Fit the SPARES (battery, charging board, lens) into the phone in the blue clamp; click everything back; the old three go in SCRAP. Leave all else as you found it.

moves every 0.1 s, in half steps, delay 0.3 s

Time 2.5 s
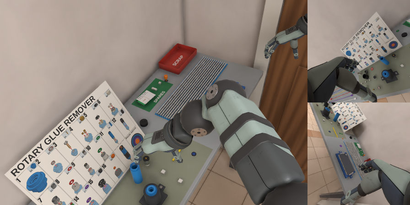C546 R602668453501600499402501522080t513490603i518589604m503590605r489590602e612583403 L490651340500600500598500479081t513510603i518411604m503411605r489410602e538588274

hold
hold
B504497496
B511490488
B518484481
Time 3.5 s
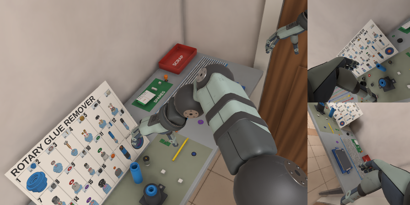C546 R604669462501600499404501526080t513490603i518589604m503590605r489590602e613584410 L488651355500600499597500474081t513510603i518411604m503411605r489410602e532590285

L503500495 B502498498
B503497496
B504496495
B505495495
B505495495
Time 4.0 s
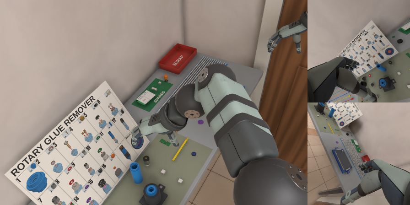C546 R606667460501600500404501527080t513490603i518589604m503590605r489590602e612583411 L488650353500600501597500474081t513510603i518411604m503411605r489410602e531589286

B505496495
B506496494
B507495493
B507494493
B507493492
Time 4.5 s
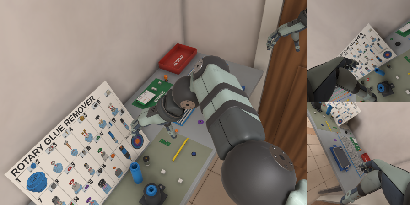C546 R607667464501600499404501529080t513490603i518589604m503590605r489590602e613583414 L487650360500600500596500472081t513510603i518411604m503411605r489410602e529589290

B507493492
B508493492
B508493492
B508493491
B508493491
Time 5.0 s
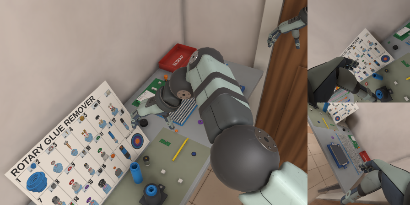C546 R609668470501600499405501531080t513490603i518589604m503590605r489590602e614583418 L487651369500600500595500469081t513510603i518411604m503411605r489410602e526590297

B508493492
B508493492
B508493492
B507493492
B507493492
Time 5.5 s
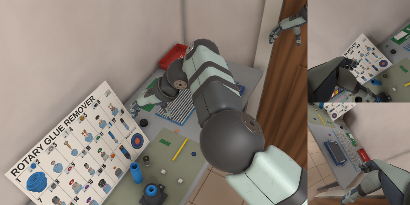C546 R611668474501600499406501534080t513490603i518589604m503590605r489590602e614583423 L486651378500600500594500466081t513510603i518411604m503411605r489410602e523590305

B507494492
B507494493
B506495494
B506495494
B505495494
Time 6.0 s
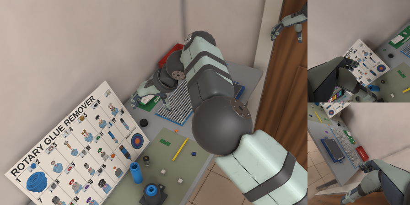C546 R614668479501600499407501537080t513490603i518589604m503590605r489590602e615583427 L486651386500600500593500463081t513510603i518411604m503411605r489410602e521590312

B505496495
B504497496
B503497496
B503497497
B503498498
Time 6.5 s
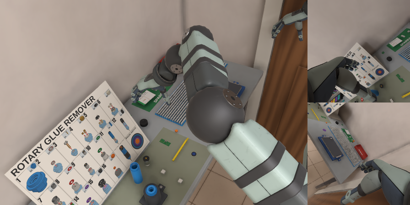C546 R616668482501600499408501539080t513490603i518589604m503590605r489590602e616583431 L485651392500600500592500461081t513510603i518411604m503411605r489410602e519590318

hold
B500499499
hold
hold
hold
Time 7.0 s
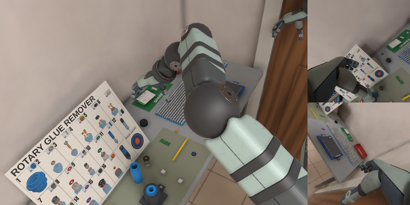C546 R616668484501600499408501540080t513490603i518589604m503590605r489590602e616583432 L485651394500600500592500461081t513510603i518411604m503411605r489410602e518590320

hold
hold
hold
hold
hold
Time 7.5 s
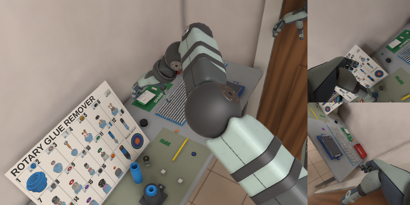C546 R617668484501600499408501540080t513490603i518589604m503590605r489590602e617583433 L486651395500600500592500461081t513510603i518411604m503411605r489410602e518590321

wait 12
R499498498
R492502498499502502500
R481508500501504504500
R465514504502504507500e498502501
R449518503501506509500e496500501
R434524503500508508500e491500501
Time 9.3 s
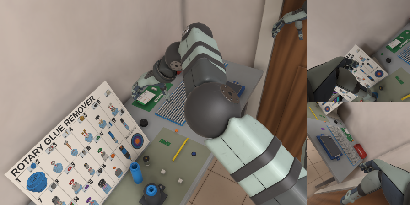C546 R616668484500600499409501541080t513490603i518589604m503590605r489590602e617583433 L486651395500600500592500461081t513510603i518411604m503411605r489410602e518590321

R421528499497510510500e487502502
R409530491497510510500e485500502
R397532481497508510500e483500501
R390532469496506507500e483500501
R386530455494502505500e481498500
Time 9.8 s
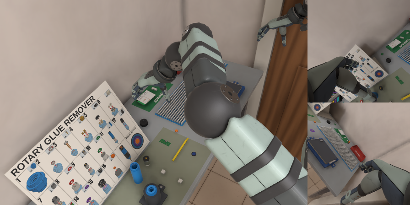C546 R600674485493600499412494547080t513490603i518589604m503590605r489590602e614583433 L486651395500600500592500461081t513510603i518411604m503411605r489410602e518590321

R384526442495500503500e479498500
R384522427496496501500e479498500
R390516414496492499500e479496500
R401508407497488495500e478496497
R415504403500486494500e478496495
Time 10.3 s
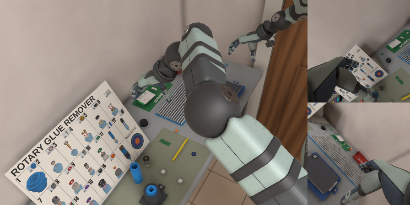C546 R573683477487599495414492550080t513490603i518589604m503590605r489590602e609582432 L485651395500600500592500461081t513510603i518411604m503411605r489410602e518590321

R429498403502484492500e480496496
R442494409506482494500e482496497
R453490415506482494500e482496497
R466490427506484494500e485496495
R475490438507484496500e487498496
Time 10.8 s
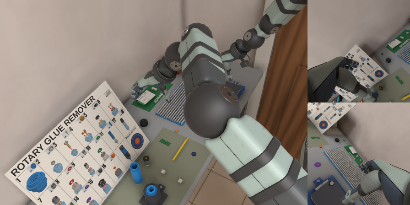C546 R544687451493599492409497540080t513490603i518589604m503590605r489590602e603580431 L485651395500600500592500461081t513510603i518411604m503411605r489410602e518589321

R484490449507486496500e490498497
R490492464505490497500e492500500
R494494477502494499500e496502501
hold
R501498496
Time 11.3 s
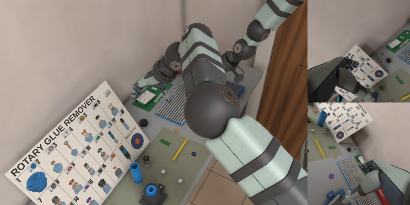C546 R535685433500600499403500526080t513490603i518589604m503590605r489590602e600578429 L485651395500600500592500461081t513510603i518411604m503411605r489410602e519590321

hold
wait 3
R502496494
hold
hold
hold
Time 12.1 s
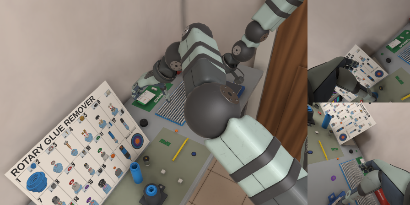C546 R535684431500600499403500523080t513490603i518589604m503590605r489590602e600578429 L486651395500600500592500461081t513510603i518411604m503411605r489410602e519590321

B502498498
B510491489
B521480477
R500504506500500500500 B531470467
B536465462
B534466463
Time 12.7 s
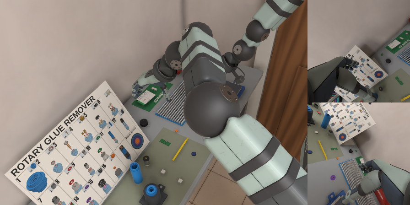C546 R536683432500600500403500524080t513490603i518589604m503590605r489590602e600578431 L486650397500600501591500459081t513510603i518411604m503411605r489410602e518590324

B527473470
B517483481
hold
hold
hold
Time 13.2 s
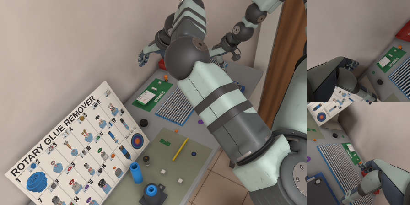C546 R542685466500600499407501536080t513490603i518589604m503590605r489590602e607578453 L488652438500600499585499448081t513510603i518411604m503411605r489410602e511590357

hold
hold
hold
hold
hold
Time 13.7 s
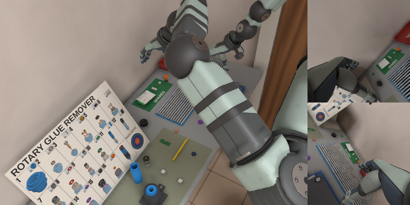C546 R544683463500600501407500537080t513490603i518589604m503590605r489590602e608578454 L489650435500600501585500447081t513510603i518411604m503411605r489410602e511589359

hold
hold
hold
Rr500496501
Ri501500500m501500500r500476499
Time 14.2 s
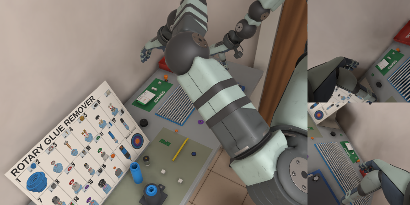C546 R544684465500600500407500537080t513490603i518589604m503590605r489590602e608578454 L490650437500600500585500447081t513510603i518411604m503411605r489410602e511589360

Ri502500500r501449481
Rm502500500r502450459
Rr503470459
Rr502492471
hold
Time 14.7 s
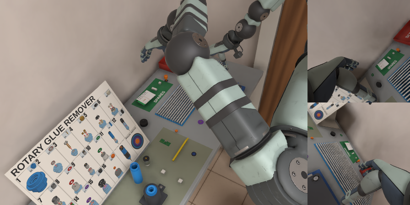C546 R544684466500600500407500537080t513490603i519589604m504590605r488564601e608578454 L490651438500600500585500447081t513510603i518411604m503411605r489410602e511590360

Rr500500495
R498500500t500503501i500495501m500497500 L499498492
R487504504502504500500t500506501i500491501m500494500 L495498479e492488487
R472510512504506501500t500509501i500489501m500491500r500500499 L487496462e486474472
R456516522504506503500t500510501i500489500m500489500 L480494443e476466454
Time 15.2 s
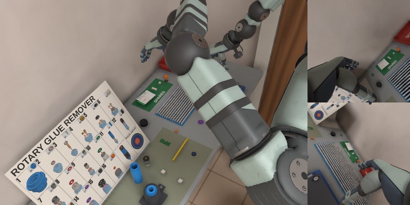C546 R544684465500600500407500537080t513489603i520589604m505590605r492534557e608578454 L490651438500600500585500447081t513510603i518411604m503411605r489410602e511590360

R443522530504506503500t500511500i500489500m500489500 L472494427e464468440
R432526537504506501500t500511500i500489500m500489500 L468492413e454474429
R425530542506506501500t500510500i500489500m500489500 L465492404e451482418
R425532544506506503500t500510500i500489500m500488500 L464492402e456486415
R425530546504506503500t500511500i500495500m500488500 L466492400e460490411
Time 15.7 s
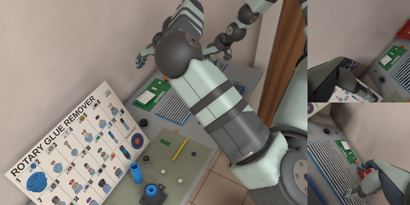C546 R536687470499600502409499541065t513499605i520575605m505579605r492534556e598582457 L486650429500600500585500447081t513510603i518411604m503411605r489410602e505583349

R425530544504506503500t500510500i500495500m500495500 L468490402e464496410
R425530544506506503500t500503500m500496500 L466492402
R425530544506504503500t500503500m500498500 L464492402
R427530542504504503500t500506499i500496499m500495499 L464492400
R441524534504506503500t500501500i500499500m500499500 L466492402
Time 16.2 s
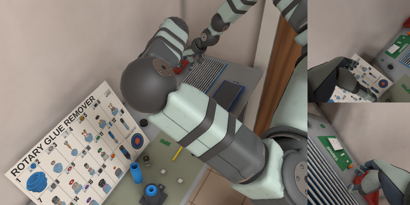C546 R513697484499600506412496547031t513517605i520561606m505561605r492534555e578594458 L476648400500600501585500447081t513510603i518411604m503411605r489410602e493578324

R456516526506506501500t500501500 L466492402
R469510520506506501500i500502500 L466492402e494530402
R480506513504506503500 L468492402e500536405
R489504506 L468492402
R495502503 L467492408e518528418
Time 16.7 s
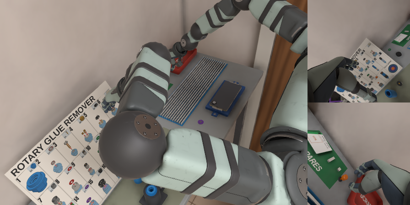C546 R495705495498599510414493551025t513520605i520558605m505558605r492534555e564609455 L465646374500600501585500447081t513510603i518411604m503411605r489410602e489581296

R500498500502500500500 L474494426e519520436
R502498500 L480494443
L488496458
L492496473
L496498483
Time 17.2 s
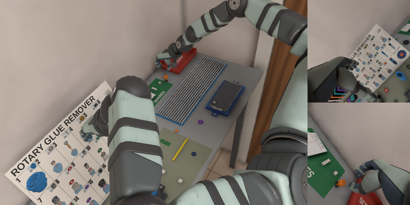C546 R491706497497599512415491553026t513520605i520559605m505559605r492534555e561613454 L456645349500600501585500447081t513510603i518411604m503411605r489410602e493589272

L499498492
L501498496
hold
hold
hold
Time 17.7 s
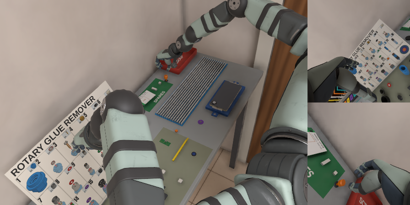C546 R491707497497599512415491553026t513520605i520559605m505559605r492534555e561613454 L453644342500600500585500447081t513510603i518411604m503411605r489410602e495593266

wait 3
R504498501 L506496501
hold
R504498501 L504498499
hold
hold
R505504497
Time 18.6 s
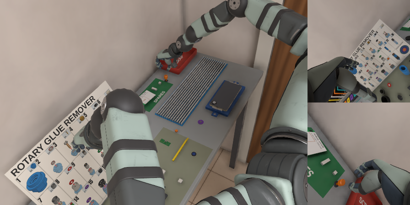C546 R492706497497599512415491553026t513520605i520559605m505559605r492534555e561613454 L454644342500600500585500447081t513510603i518411604m503411605r489410602e495592266

R507512493
R510522487
R510528483
R508524485
R507518491
R505520495
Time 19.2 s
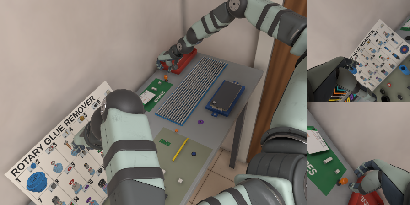C546 R493709496497599512415491553026t513520605i520559605m505559605r492534555e561614454 L454644342500600500585500447081t513510603i518411604m503411605r489410602e495593266

R504526499
R502526500
R502522500
R502516498
R502510498
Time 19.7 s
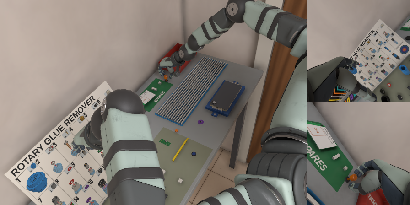C546 R494716494497599512415491553026t513520605i520559605m505559605r492534555e560618454 L454644342500600500585500447081t513510603i518411604m503411605r489410602e495593266

R502506498
R502506498
hold
hold
hold
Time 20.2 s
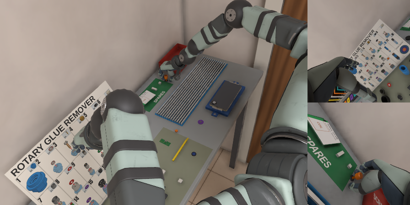C546 R494721494497599512415491553026t513520605i520559605m505559605r492534555e559622454 L454644342500600500585500447081t513510603i518411604m503411605r489410602e495593266

hold
R504500501
hold
hold
R502500500
Rt500499500
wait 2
R502498500
Rt500502500i500499500m500498500
Rt500501500i500501500m500499500
Rt501513497i500495499m500494498r500500499
R502498500t502527490i499487497m499487495r500500497
Rt505537480i498480493m499482491
Rt503526486i498485495m499486494
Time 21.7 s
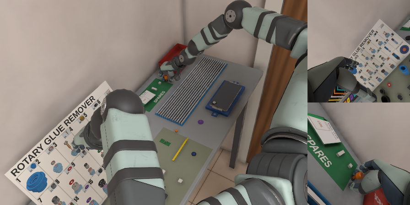C546 R494721494497599512415491553024t513521605i520559605m505557605r492534555e559623454 L454644342500600500585500447081t513510603i518411604m503411605r489410602e495593266

Rt498480506i501506502m501509504r500500502
Rt498475507i501508503m501514506
Rt498473507i501509503m501516506
Rt500490502m502512503r500500501
Rt500502500m502507502
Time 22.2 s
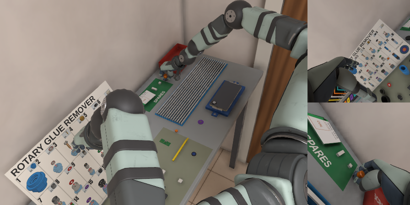C546 R494721494497599512415491553002t513535601i520552604m504548602r492534554e559623454 L454644342500600500585500447081t513510603i518411604m503411605r489410602e495593266

Rt501506499i500499500m501499500
Rt500509499i500494499m499493498
Ri500492499m499491498
Ri500492499m499492499
Rt500503500i500494500m500495500
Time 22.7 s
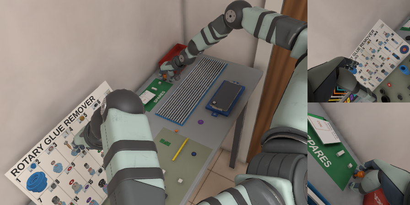C546 R494721494497599512415491553025t513522605i520558606m506561607r492534555e559623454 L454644342500600500585500447081t513510603i518411604m503411605r489410602e495593266

Rt500503500i500495500m500495500
Rt500503500i500495500m500495500
Rt500504500i499494500m500495500
Rt500504500i499494500m500495500
Rt500504500m500494500
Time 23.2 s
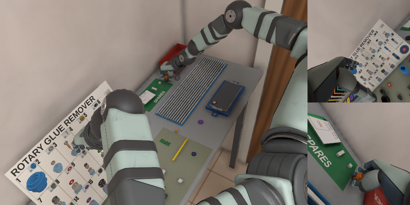C546 R494721494497599512415491553008t513528604i520548605m505551605r492534555e559623454 L454644342500600500585500447081t513510603i518411604m503411605r489410602e495593266

Rt500501499i500498499m500499499
Rt501506498i499496498m500498498r500500499
Rt502511496i499495497m499497497r500500497
Rt502515495i499496498m499495498
Ri500499499
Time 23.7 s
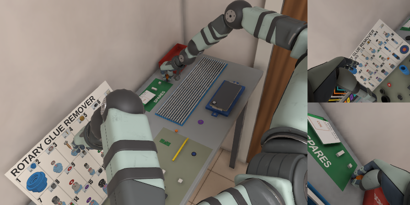C546 R494721494497599512415491553002t512530605i520543606m505546606r492534555e559623454 L454644342500600500585500447081t513510603i518411604m503411605r489410602e495593266

Rt502514495i499498499m500494498r500500498
Rm500493497r500500498
Rt502514495m500492496r500500498
hold
Rr500500498
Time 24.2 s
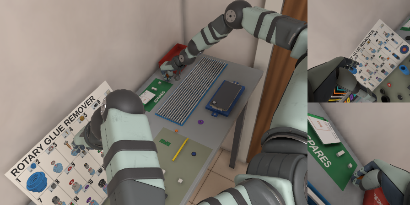C546 R494721494497599512415491553000t513532604i519539605m505546605r492534552e559623454 L454644342500600500585500447081t513510603i518411604m503411605r489410602e495593266

R502496500
R502490498
R502482498t501512496i500499500m499493497r500501498
R502474498t501510497m499494497
R508464497
R517450492r500501499
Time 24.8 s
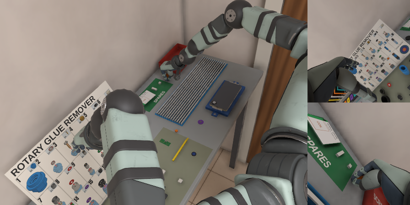C546 R494720494497599512415491553000t513532604i519539605m505545605r492534549e559622454 L454644342500600500585500447081t513510603i518411604m503411605r489410602e495593266

R535448481498500502500m500493496
R562458464e544438516
R582470451e554442518
R588486448t500510496
R591496446498500500500t500512496i499497499m500492496
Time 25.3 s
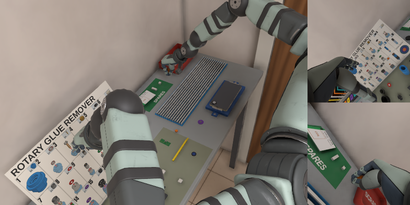C546 R497710492497599512415491553000t513533604i520540605m504546606r492536547e563610455 L454644342500600500585500447081t513510603i518411604m503411605r489410602e495593266

R593500447t499510496i500498499
R593500447t499509497m500493497
R593500447498500500500
R593500447i500501500e558496516
R593500447e568502520
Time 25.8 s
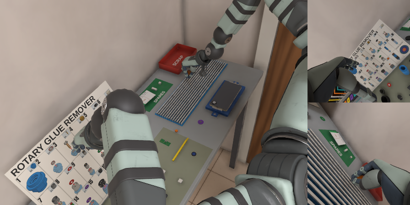C546 R521706478496599511416491553000t513533604i520540605m505546606r492536547e578598460 L454644342500600500585500447081t513510603i518411604m503411605r489410602e495593266

R586502452498500500500e568510518
R572502460e561514515
R557504468e551518511
R539510479e539520512
R524512487498500500500e525522508
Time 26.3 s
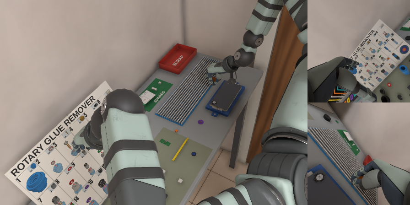C546 R545706464496599510416492553000t512532604i519539604m505546606r492536547e595597464 L454644342500600500585500447081t513510603i518411604m503411605r489410602e495593266

R513510494e511514506
R507508497t500511496m499492496e501508504
Re498506502
hold
hold
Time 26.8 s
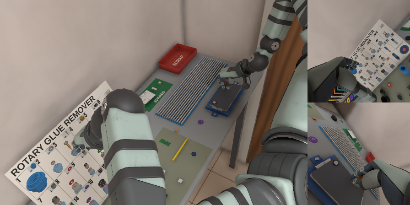C546 R554708459496600508416492553000t512532604i519539605m505546606r492536547e605602467 L454644342500600500585500447081t513510603i518411604m503411605r489410602e495592266

hold
hold
R507512497
R511524495
R512524498
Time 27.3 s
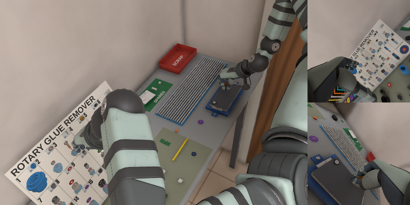C546 R555709459496600508416492553000t512533604i520539605m505546606r492536547e605602467 L454644342500600500585500447081t513510603i518411604m503411605r489410602e495592266

R510518497
R507514497
R502512498
R502512498
R502514498t500511496m500491495
